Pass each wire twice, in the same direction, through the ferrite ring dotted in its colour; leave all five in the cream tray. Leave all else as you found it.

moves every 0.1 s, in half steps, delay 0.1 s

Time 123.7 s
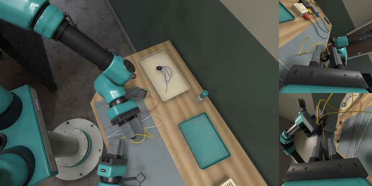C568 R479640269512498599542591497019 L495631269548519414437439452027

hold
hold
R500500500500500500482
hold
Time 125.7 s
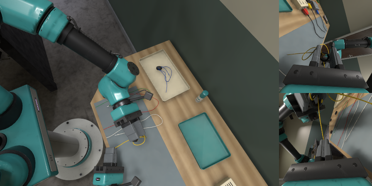C568 R472648260498510599554584493000 L497632267544518412450424459027

R488528456488488488500 L506502492492500516500
R490524460490488490514 L506502494492498512500
R494514476
R498506494498498498500 L502500500498500502500
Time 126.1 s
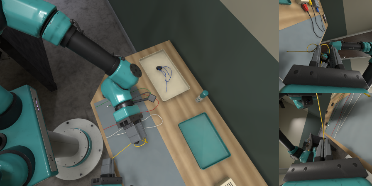C568 R469654250490519598563577491006 L499632266543517411459416464027

L500498500
hold
hold
hold
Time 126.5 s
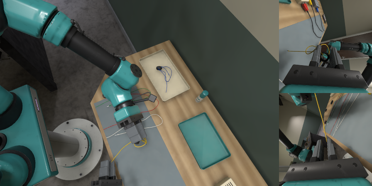C568 R469654249490520598564577491014 L499632266543516411460415465027

hold
R520500482494508496516 L508476538506500498500
R538500466490516494536 L518452576510498496500
R534498484484522490500 L522444594514498496500
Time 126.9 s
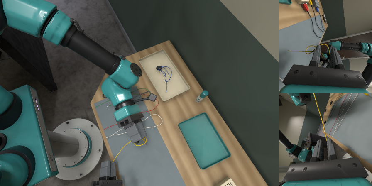C568 R470654248492521597564576488014 L500630268543517411459416464027

R524502514480524490500 L522452592514498496500
R516500530476526488500 L524460600514496496500
R512502534474524490500 L526474600516496496500
R510500536472522490500 L526482604516498494500
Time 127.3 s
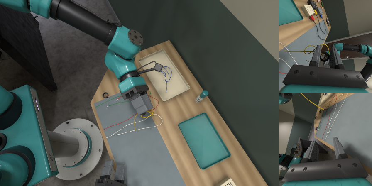C568 R476655249511535593566568467050 L505620289545525414457422455027

R510502536472520490500 L524490602516498496500
R510500538470518492500 L524494604516496496500
R508500538468516494500 L526494606518496494500
R508500538468514494500 L526496604518496494500
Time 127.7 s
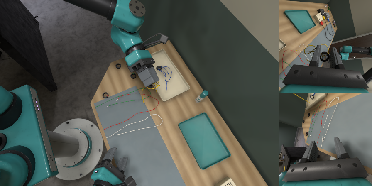C568 R479655257528553580563553443050 L510617313548533419455430445027

R508500540468512496500 L526496604516496494500
R508500542466510498500 L526496606516496494500
R508500540468508502500 L524494600516498496500
R504500532474506504500 L518496576512498496500
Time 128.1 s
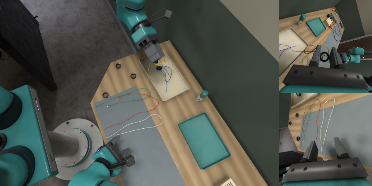C568 R481655266536570562559534427050 L516615336551541425454439435027

R502500520482506504500 L514498550508498496500
R502500514488504504500 L510498536506498498500
R502500514488504502500 L510498536506498498500
R502498516488504502500 L510498536506498498500
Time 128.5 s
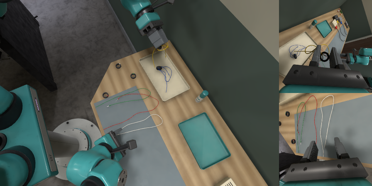C568 R481655271536580548554524420050 L519615349553545428453445431027

R504500520484504504500 L510510536508498498500
R506500530478502508500 L510538534514498496500
R506500540472502512500 L512562526520496494500
R504500542470504516500 L510574510520496492500
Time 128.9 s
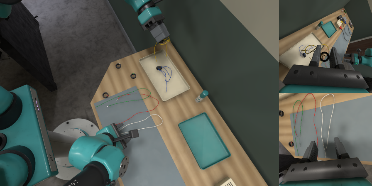C568 R482655276535586536552515416050 L522618358555549433453452426027

R502498542472506520500 L504574496518496494500
R504498540474506524500 L504578486518496496500
R502498540476504524500 L510574480520496494500
R500500540480506526500 L518570468520496494500
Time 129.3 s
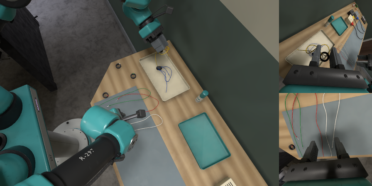C568 R483655285522596515547503412050 L523635358559556442453465419027

R500500534484504526500 L526566452522496494500
R500500518492502514500 L534564436526496492500
L540560426528496492500
R500500500500500500500 L542556422526494492500
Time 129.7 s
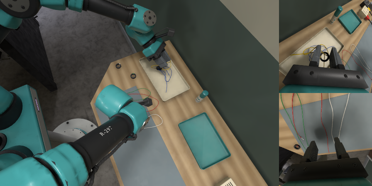C568 R483655292506600503544500410050 L529650347564561453454482413027

L538554430522496492500
L530548446514498494500
L518538468506498498500
L508530484
